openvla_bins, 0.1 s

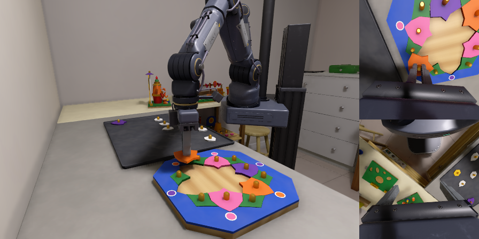R 108 -334 1257, 2 96 27, -30 27 -92, 110. L 19 84 574, 2 96 28, 11 27 -96, 11. Base. Camera 304, -2 -96 -27

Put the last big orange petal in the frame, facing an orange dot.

128 128 128 128 128 128 255 132 132 124 127 135 130 0 128 128 128
